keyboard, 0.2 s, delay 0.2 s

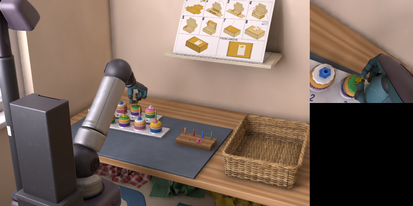R -103 753 1903, 0 100 2, 61 -2 79, 1, tips 17 34 106, 18 57 108, 6 44 68, -10 41 61, -21 40 55. Camera 830, -1 37 93, 100 2 0

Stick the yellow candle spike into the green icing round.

> d1 f3 x1
